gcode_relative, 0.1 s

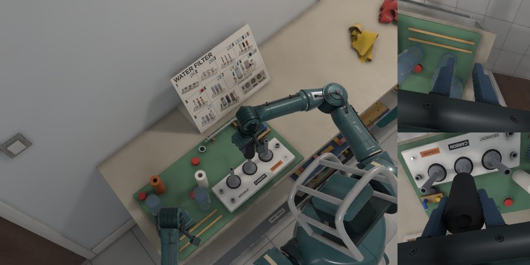R 451 -21 1083, 1 0 -100, 0 100 0, 42. L 360 361 1062, 0 0 -100, 0 100 0, 28. Base. Camera -39 374 2393, 44 -20 -88, -62 -78 -13

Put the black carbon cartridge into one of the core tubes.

T1 G91 G1 X0.1 Y-0.5 Z-2.1 A0.0 B0.0 C0.0 S32.4
